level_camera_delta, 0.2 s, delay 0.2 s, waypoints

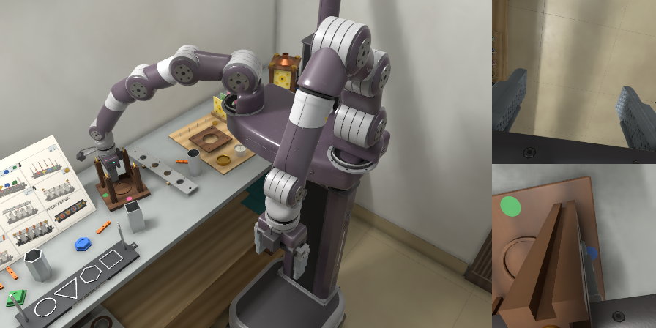R -507 1067 1179, -1 100 1, -56 -1 83, 3. L 68 776 583, 0 100 0, 75 0 -66, 94. Base. Camera 1108, -1 65 76, 100 1 0

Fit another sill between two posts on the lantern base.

R500500500500500500513 L500500500500500500500 B501500500
